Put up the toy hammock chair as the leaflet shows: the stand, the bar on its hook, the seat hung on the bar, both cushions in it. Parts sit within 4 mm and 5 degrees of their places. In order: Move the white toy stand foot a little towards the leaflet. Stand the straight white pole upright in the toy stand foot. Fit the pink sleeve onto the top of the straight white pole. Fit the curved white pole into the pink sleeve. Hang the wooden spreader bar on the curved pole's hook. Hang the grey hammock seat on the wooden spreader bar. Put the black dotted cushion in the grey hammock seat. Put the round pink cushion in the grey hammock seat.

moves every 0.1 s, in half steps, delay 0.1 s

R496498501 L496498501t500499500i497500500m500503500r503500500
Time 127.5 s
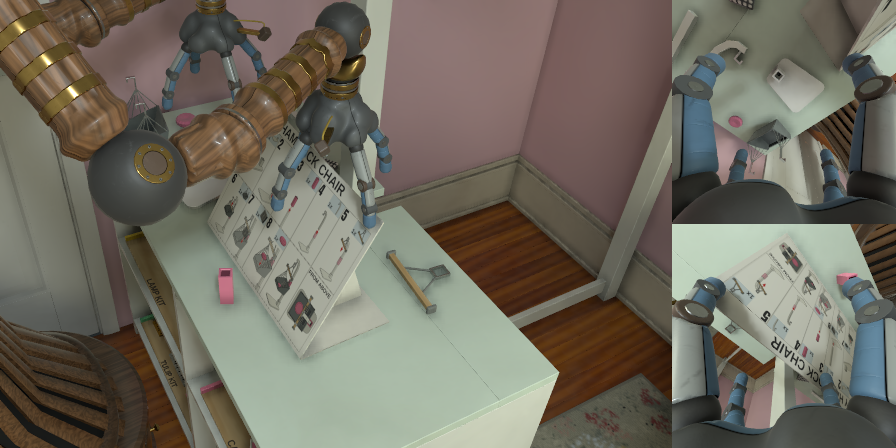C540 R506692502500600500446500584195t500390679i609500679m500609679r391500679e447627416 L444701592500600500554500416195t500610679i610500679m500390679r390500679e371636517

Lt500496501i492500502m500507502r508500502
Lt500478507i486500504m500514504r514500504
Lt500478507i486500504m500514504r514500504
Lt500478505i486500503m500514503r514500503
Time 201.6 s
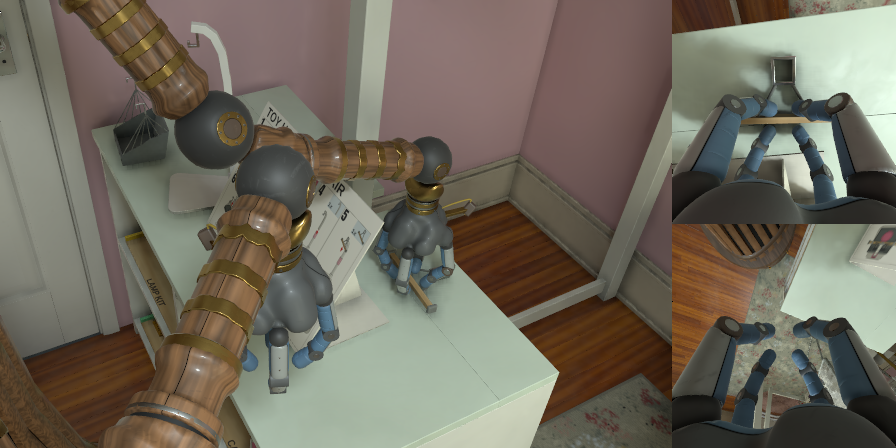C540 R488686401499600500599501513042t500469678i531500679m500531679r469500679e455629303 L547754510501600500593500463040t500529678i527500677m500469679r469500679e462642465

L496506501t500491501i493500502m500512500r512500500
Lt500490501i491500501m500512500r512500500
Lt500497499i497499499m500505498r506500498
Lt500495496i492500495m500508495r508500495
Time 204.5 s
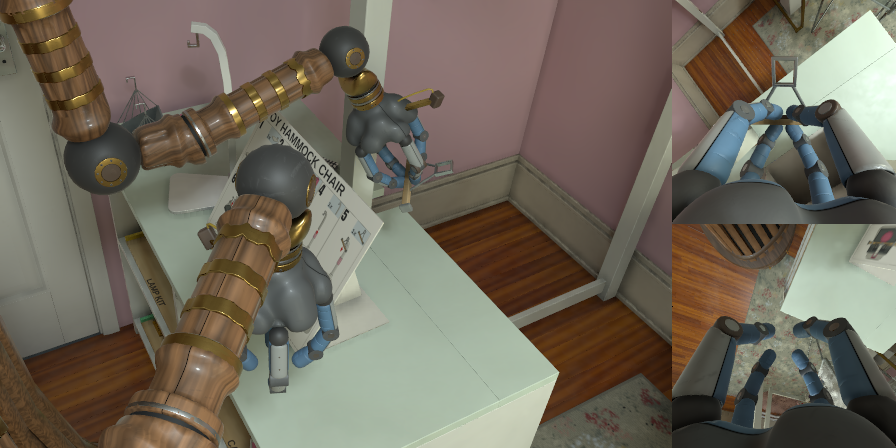C540 R488686401499600500599501513042t500469678i531500679m500531679r469500679e455629303 L538697526550586504548476416016t500518678i517501677m499483678r482499678e413662476

L437418510500526482500
L428424506497526484500i489493494m507510494
L422438505493524487500
L417450502489520488500
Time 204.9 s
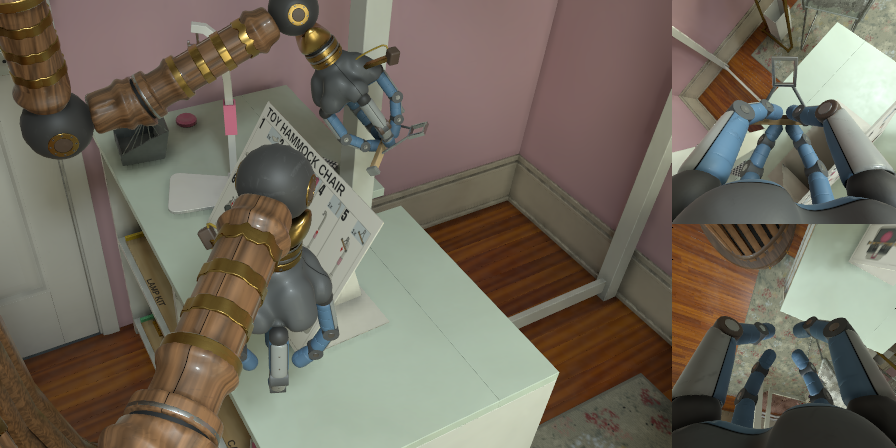C540 R488686401499600500599501513042t500469678i531500679m500531679r469500679e455629303 L524681527560580493528471409016t500518678i517501677m499483677r482499678e390661498

L409462502485514487500
L399474504481510487500
L391484507479508488500
L386492512481504485500t499491495m508510494e365450506
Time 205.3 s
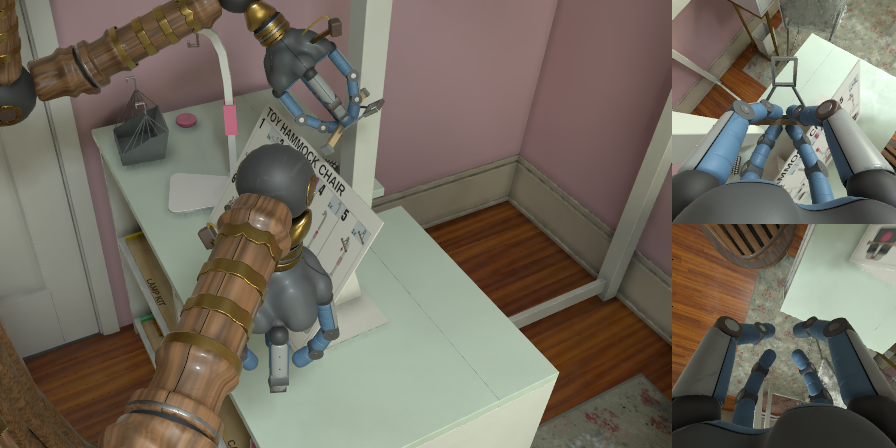C540 R488686401499600500599501513042t500469678i531500679m500531679r469500679e455629303 L506674527566573481518460410016t500518678i517501677m499483677r482499678e370656506

L383500517480500483500e363444488
L382506521480498482500e373444468
L385510525482496481500e389446453
L385512529484494481500
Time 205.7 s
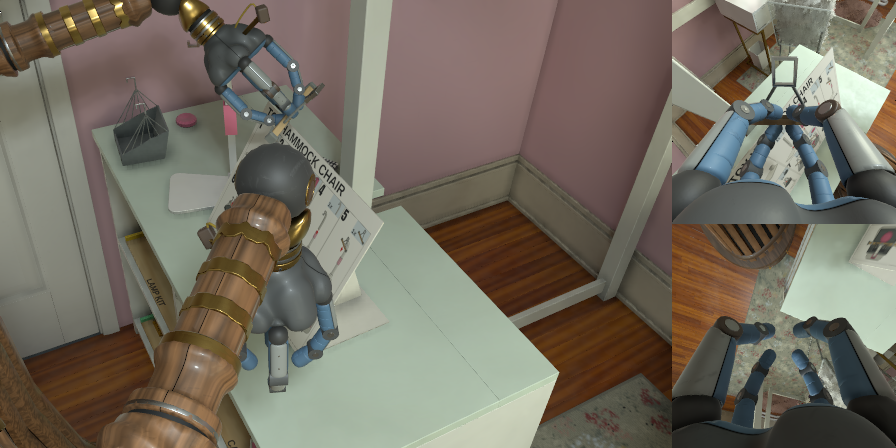C540 R488686401499600500599501513042t500469678i531500679m500531679r469500679e455629303 L479674531576559472512446417016t500518678i517501677m499482677r482499678e335642500

L386514533486492480500
L387518537488490480500
L388520541489488478500t499491495i489492495m508510495
L390520544489486476500
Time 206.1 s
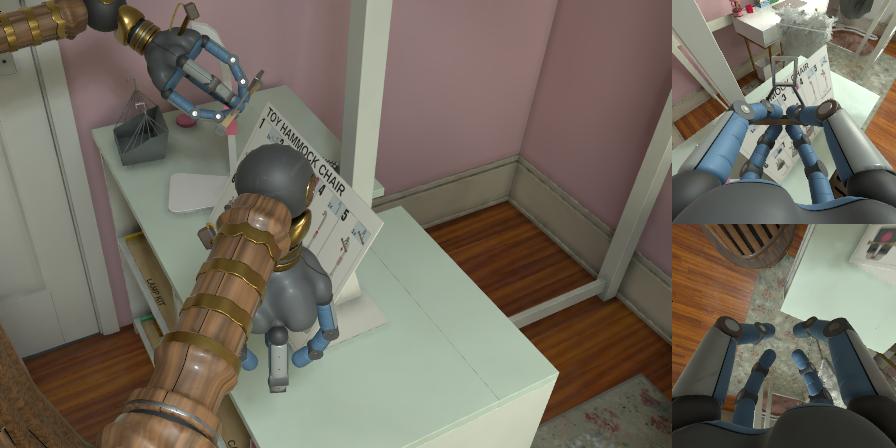C540 R488686401499600500599501513042t500469678i531500679m500531679r469500679e455629303 L455677539586544474509437423016t500518678i517501677m499482677r482499678e322634484

L394520552491482473500
L401522558493480473500e511510451
L413524566492478471500e510508480
L429524575494474471500e514512499
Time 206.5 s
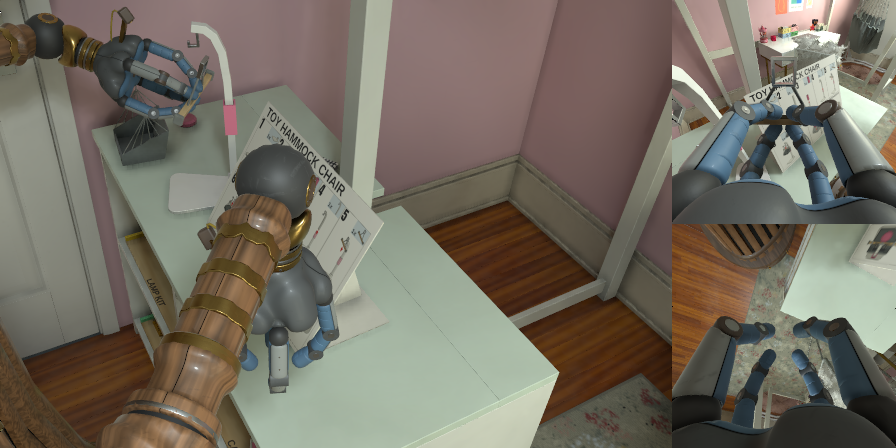C540 R488686401499600500599501513042t500469678i531500679m500531679r469500679e455629303 L434681553596523486506431428016t500518678i517501678m499482678r482499678e323635473

L447522582497472472500e529526502
L469518582497472474500e549540501
L487516570498474478500t499491495i489492493e560546496
L499510549497480484500e558542493
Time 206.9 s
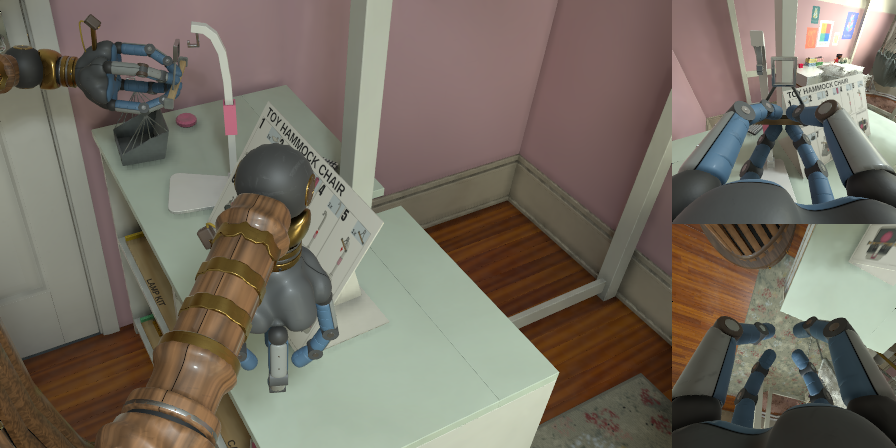C540 R488686401499600500599501513042t500469678i531500679m500531679r469500679e455629303 L426684570600503506506428431016t500518678i517501678m499482678r482499678e332642473

L504504530498486490500
L503500514t499491495i490492494r511509494
L498500502t499494497i494494497m506507496r508507496
Lt499494497
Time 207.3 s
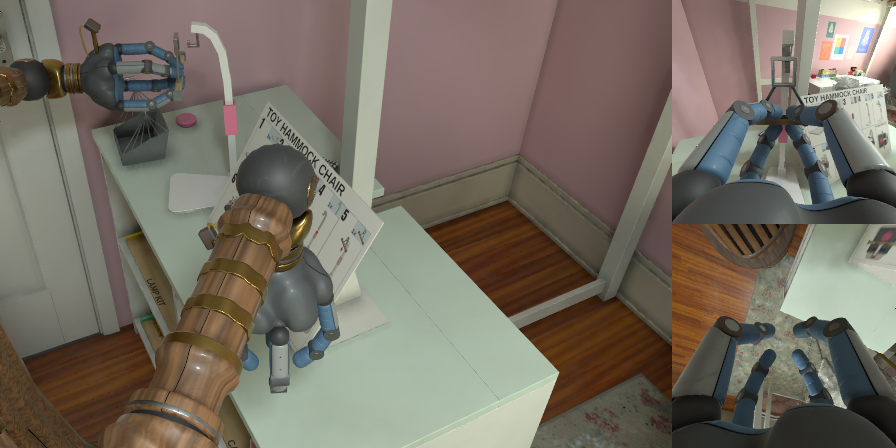C540 R488686401499600500599501514042t500469678i531500679m500531679r469500679e455629303 L427685575599499512507427432016t500518678i517501677m499482678r482499678e337646472

Lt499494497
Lt499493496
hold
L500498498
L500498498
